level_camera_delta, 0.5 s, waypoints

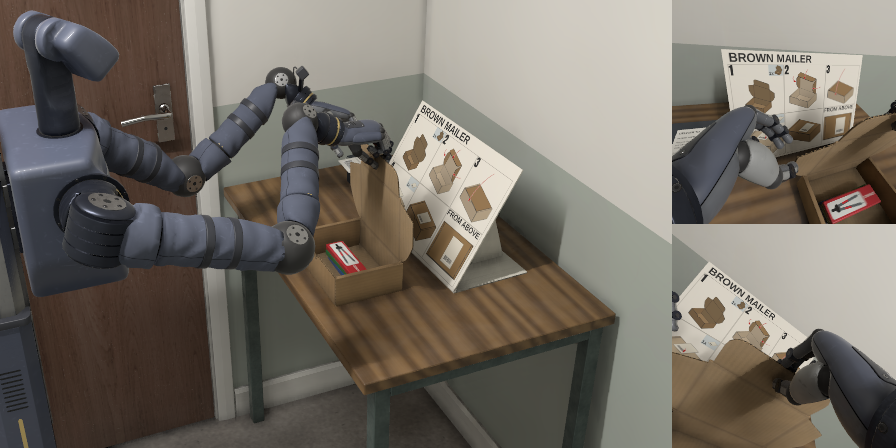R 86 876 1813, 41 90 18, 82 -44 36, 0, tips 15 37 124, 24 52 126, 6 53 125, -10 40 65, -21 39 59. L 24 928 1978, 28 70 -65, -92 0 -40, 26, tips 15 -26 125, 24 -67 125, 6 -67 125, -10 -40 66, -22 -39 60. Base. Camera 1140, 0 49 87, 100 0 0

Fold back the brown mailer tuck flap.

R479515491516501462500t502517494i498490496m500493497r500500494l501501495 L500500500500500500501t500500500i500500500m500500500r500500500l500500500 B500500500
